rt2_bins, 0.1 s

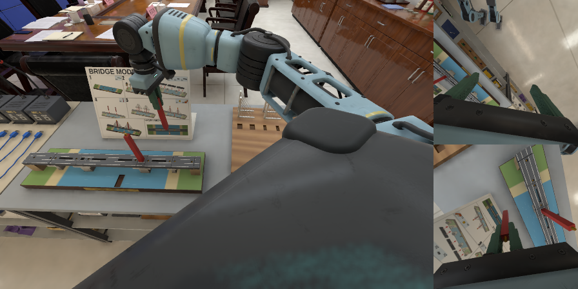R 611 -176 1037, 1 0 -100, -60 80 -1, 13. L 357 302 1182, 0 0 -100, 0 100 0, 110. Base. Head -38 51. Camera 123 -48 1392, 50 -39 -78, -61 -79 0

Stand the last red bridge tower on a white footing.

0 128 128 128 128 128 128 254 128 128 128 128 128 128 0 135 134 134 128 128
